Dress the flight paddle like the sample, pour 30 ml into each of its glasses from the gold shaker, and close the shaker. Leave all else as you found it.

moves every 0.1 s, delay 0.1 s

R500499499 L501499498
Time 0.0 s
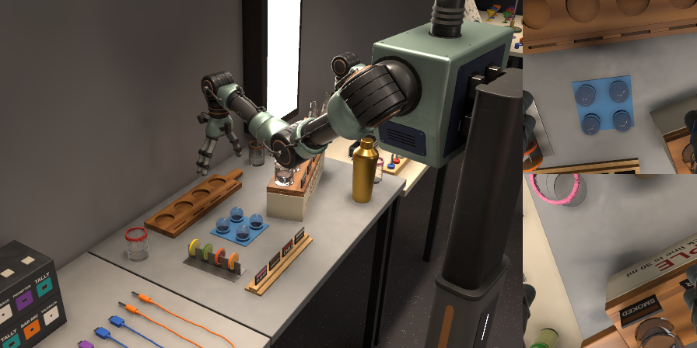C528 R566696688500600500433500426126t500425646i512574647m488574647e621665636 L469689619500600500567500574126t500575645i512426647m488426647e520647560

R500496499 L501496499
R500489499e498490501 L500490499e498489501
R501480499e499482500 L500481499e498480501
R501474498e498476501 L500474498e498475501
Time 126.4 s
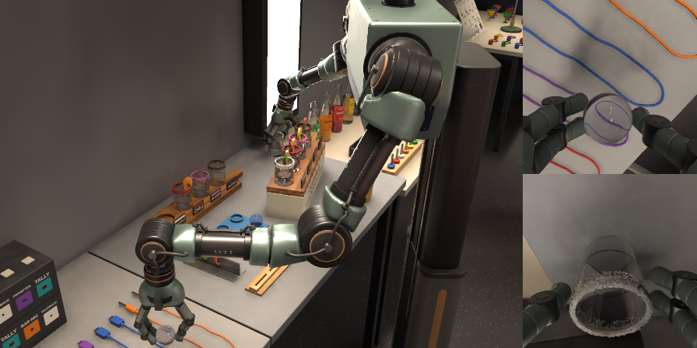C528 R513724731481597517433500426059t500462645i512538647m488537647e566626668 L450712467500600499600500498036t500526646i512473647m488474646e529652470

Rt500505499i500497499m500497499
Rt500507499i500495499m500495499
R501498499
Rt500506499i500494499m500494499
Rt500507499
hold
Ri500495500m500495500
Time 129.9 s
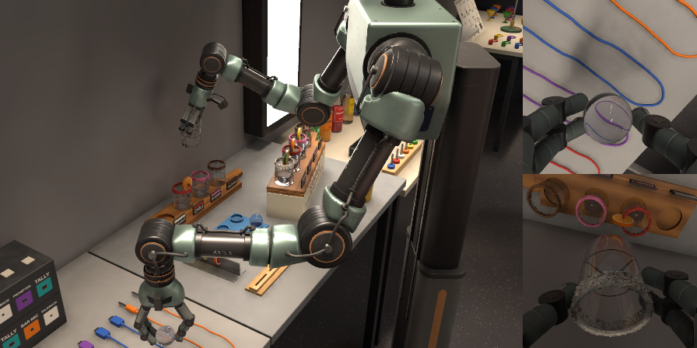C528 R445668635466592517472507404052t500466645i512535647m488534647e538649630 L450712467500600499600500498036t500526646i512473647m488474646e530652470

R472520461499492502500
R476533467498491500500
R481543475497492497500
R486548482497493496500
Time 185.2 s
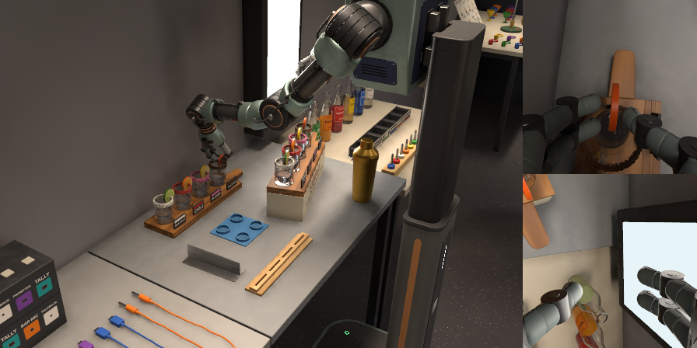C528 R541666731460588525425453546047t500467646i512532647m488532647e636646703 L464713672519590540586505450016t500518645i512484647m488485646e513640601

hold
hold
R505502494496499500500t500498500i500502500m500502500 L501494499
R509506488492497501500t500490500i500510500m500510500 L501487499
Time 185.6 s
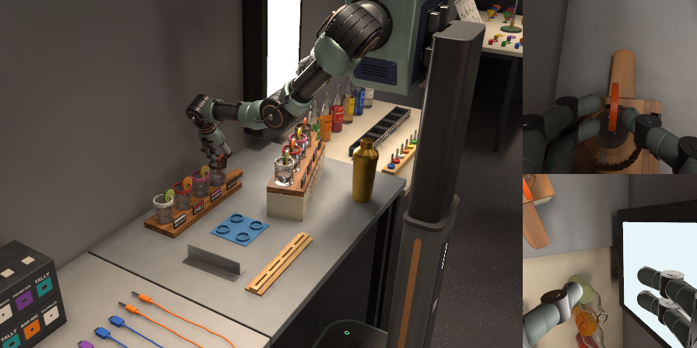C528 R541666730460588524425453547047t500467646i512532647m488532647e637645704 L464713672519590540586504450017t500518645i512484647m488484646e514641600

R514510482487495502500t500482500i500518500m500518500 L501481500t500500501m500500501
R518512477484494503500t500481500i500519500m500520500 L501479500t500498500m500501500
R521515474482494503500m500514499 L501482499
R521516471481494503500i500507499 L501486498t500498499
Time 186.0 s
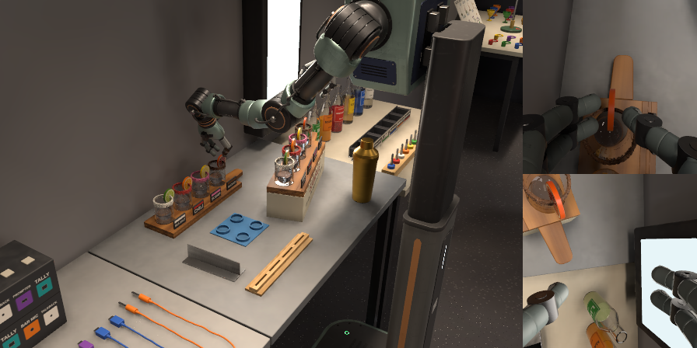C528 R547671722456590504423460549083t500449646i512550647m488550647e653626716 L464706672518590540586505450018t500518646i512484647m488483647e516642600

R522518469481494502500 L500492498
R523520467481494502500t500499500
R526522465481493503500 L499499498
R527523463481493504500
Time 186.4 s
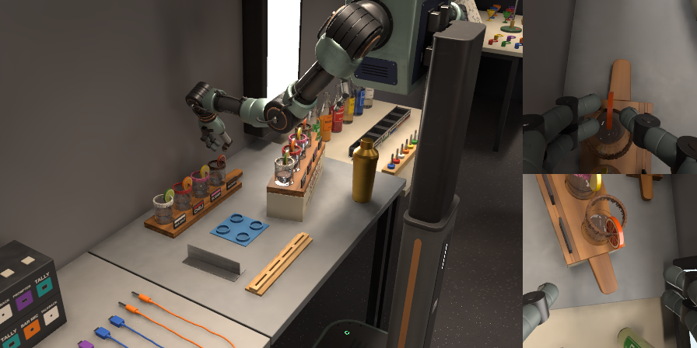C528 R556680709455586476419472552091t500446646i512554647m488554646e660607724 L464703672519590540586504450016t500517645i512484647m488483647e516642600

R529524462481494503500
R530526461481494503500
R531525461481493503500
R530523463482492503500
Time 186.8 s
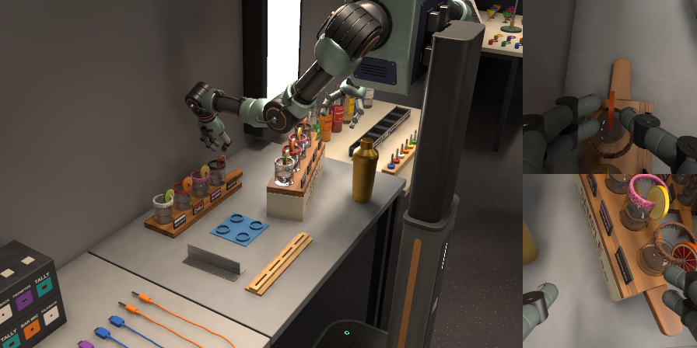C528 R566689695454575453416481551091t500445646i512554647m488554646e665611717 L464703672519590540586505450016t500517645i512484647m488483647e516642600

R529521467482492502500
R529520472482493502500
R530519477481493502500
R530518479482493502500
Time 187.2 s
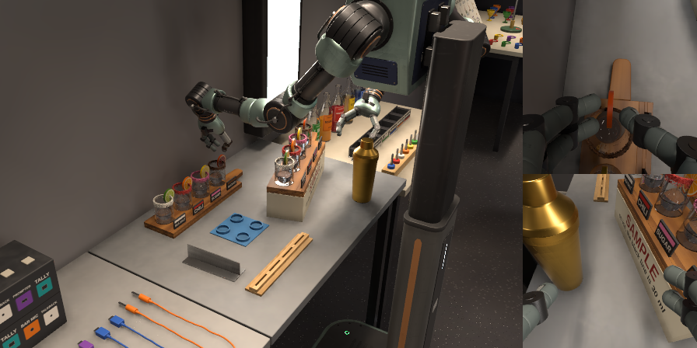C528 R580699680458555428411492546091t500445646i512554647m488554646e669627696 L464703672519590540586505450016t500517645i512484647m488483647e516642600

R525517476484493501500
R517515473487494501500
R507512476492496500500
R499508481
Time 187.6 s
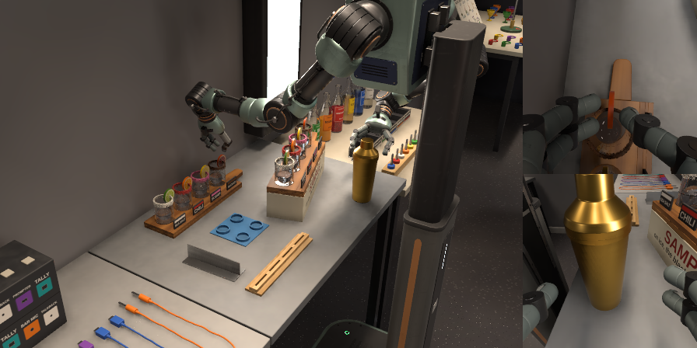C528 R590706670463537414408499539091t500445646i512554647m488554646e664637685 L464703672518590540586505450016t500517645i512484647m488483647e516642600

R497504489
R499501496500500500500
hold
hold
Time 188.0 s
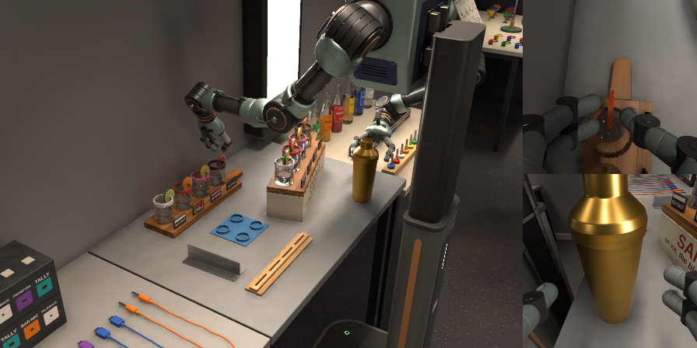C528 R589708666464536414408500538091t500445646i512554647m488554646e663639682 L464703672519590540586505450016t500517645i512484647m488483647e516642600

hold
hold
L500499498
hold
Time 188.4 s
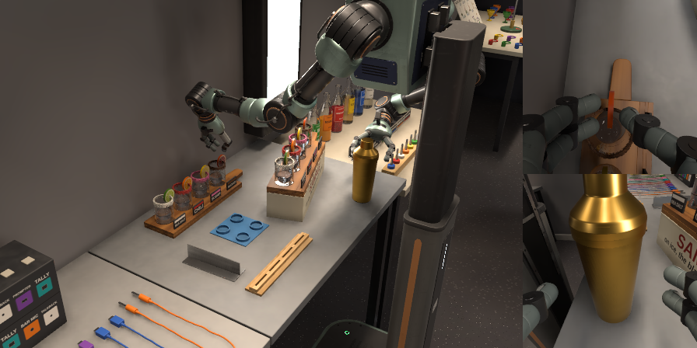C528 R589708666464536414408500538091t500445646i512554647m488554646e663639682 L464703672519590540586505450016t500517645i512484647m488483647e516642600

hold
R497502491
R494505484
R491507478
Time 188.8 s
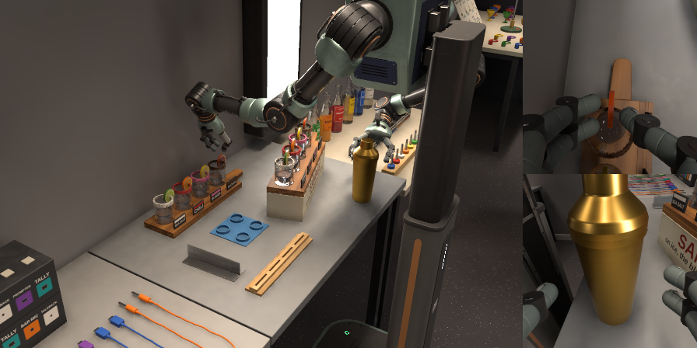C528 R588709663464536414408500538091t500445646i512554647m488554646e662641679 L464703672519590540586505450016t500517645i512484647m488483647e516642600

R490508477
R491509477
R492508479
R494506483
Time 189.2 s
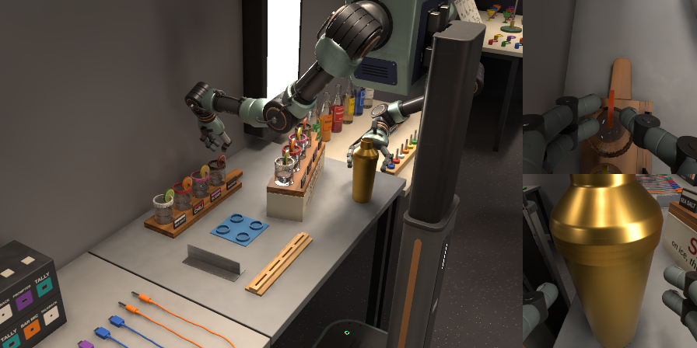C528 R584713654464536414408500538091t500445646i512554647m488554646e659645670 L464703672519590540586505450016t500517645i512484647m488483647e516642600

R496504489
R498502494
hold
hold
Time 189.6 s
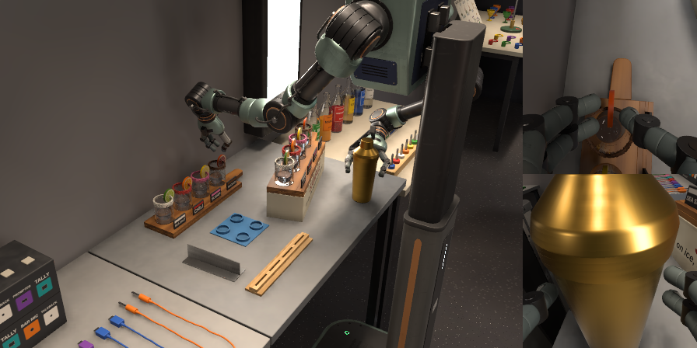C528 R583714651464536414408500538091t500445646i512554647m488554646e657646667 L464703672519590540586505450016t500517645i512484647m488483647e516642600

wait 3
R501499500
hold
hold
R501500499
hold
Rt500505500i500496500m500495500
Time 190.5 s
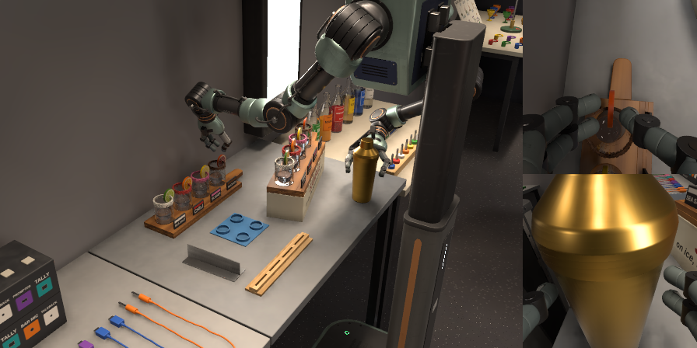C528 R583714652464536414408500538091t500445646i512554647m488554646e658646668 L464703672519590540586505450016t500517645i512484647m488483647e516642600

Ri500495500m500494500
R500499498i500495500m500494500
Ri500495500m500494500
Ri500495500m500494500
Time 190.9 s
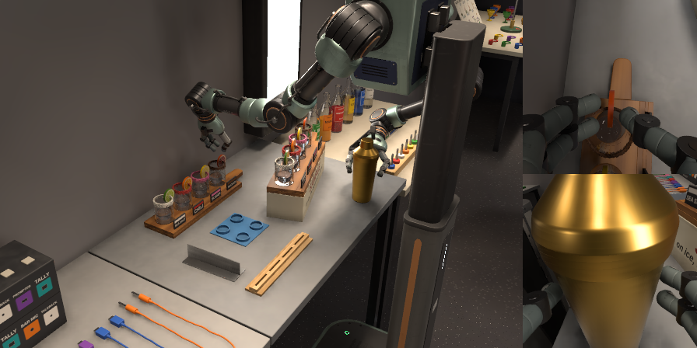C528 R583714651464536414408500538082t500450646i512549647m488548646e658646668 L464703672519590540586505450016t500517645i512484647m488483647e516642600

Rt500502500i500495500m500494500
Rt500503500i500495500m500495500
Rt500504500i500495500m500495500
Rt500504500i500495500m500499500
